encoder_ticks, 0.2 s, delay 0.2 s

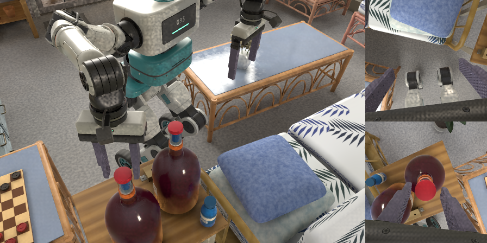R joints -28 131 17 52 -54 95 -145, 454 -596 975, 5 -7 -100, -80 -60 0, 58. L joints 121 5 -94 73 -61 98 -111, 440 -21 950, 0 0 -100, 0 -100 0, 128. Torso joints 176. Base. Camera 801 -813 1539, -43 55 -72, 78 62 1
1728,3541,2239,2642,1432,3124,394,58,3420,2105,983,2878,1359,3163,786,128,176,0,0,2048

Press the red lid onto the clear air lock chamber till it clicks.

1744,3561,2242,2624,1439,3159,391,58,3420,2106,983,2879,1359,3163,786,128,176,0,0,2048
